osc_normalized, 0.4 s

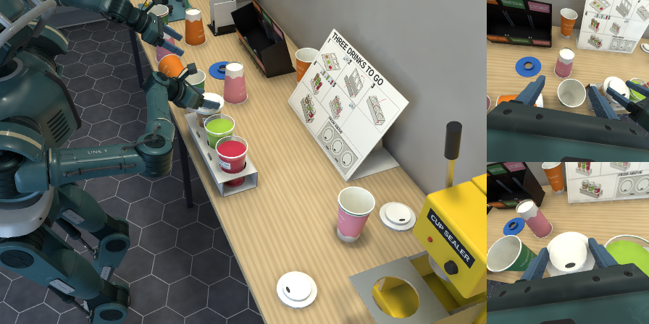R 505 209 1005, 71 38 -60, 47 -88 0, 76. L 434 396 1092, 77 -1 -63, -1 -100 1, 84. Base. Camera 432 -986 1927, 11 70 -71, 99 -15 0

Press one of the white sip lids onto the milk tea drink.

[0.009, -0.058, 0.203, 0.004, 0.005, -0.010, -0.43, 0.000, 0.000, 0.000, 0.000, 0.000, 0.000, -0.52, 0.000, 0.000, 0.000]
